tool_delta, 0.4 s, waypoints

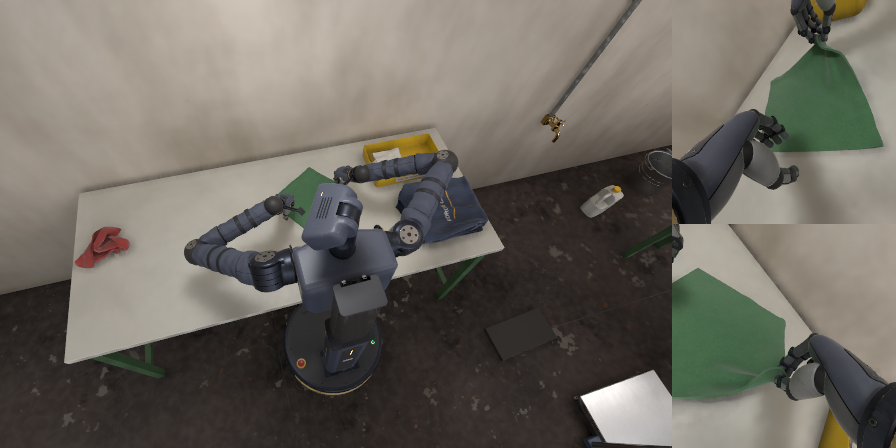R 78 1286 944, -2 100 4, -63 -4 77, 1, tips 16 41 123, 20 57 125, 5 57 125, -13 52 122, -28 55 109. L -144 1286 795, -1 100 -2, -22 -2 -98, 44, tips 15 -17 124, 21 -76 125, 4 -76 125, -13 -77 122, -28 -79 109. Base. Camera 2170, 4 87 50, 100 -5 0

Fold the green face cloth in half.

R494500500500500499499t501515494i500491496m499497499r500500500l500500500 L546488516503500492499t500499500i500501500m500500500r500501500l500500500 B500500500
